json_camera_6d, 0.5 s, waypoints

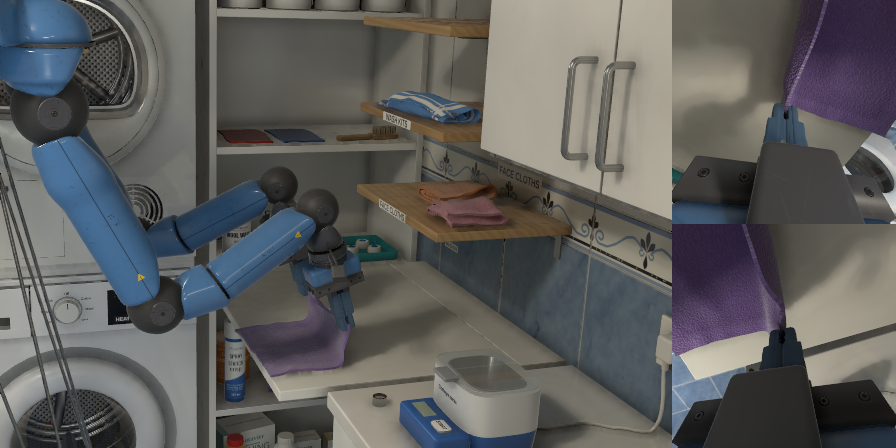R 16 178 1676, 22 91 35, 90 -32 28, 5. L -62 128 1856, 22 91 35, -88 34 -33, 3. Base. Camera 677, 3 -97 -25
{"right": {"position": [0.016, 0.178, 1.676], "rotation": [-0.371, -0.250, 0.894, 0.903, -0.323, 0.284], "gripper": 0.005}, "left": {"position": [-0.062, 0.128, 1.856], "rotation": [0.415, 0.234, -0.879, -0.882, 0.339, -0.327], "gripper": 0.003}, "base": [0.000, 0.000, 0.000]}

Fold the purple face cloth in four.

{"right": {"position": [-0.026, 0.182, 1.658], "rotation": [-0.372, -0.252, 0.894, 0.834, -0.514, 0.202], "gripper": 0.006}, "left": {"position": [-0.104, 0.133, 1.839], "rotation": [0.415, 0.240, -0.878, -0.815, 0.527, -0.241], "gripper": 0.006}, "base": [0.000, 0.000, 0.000]}
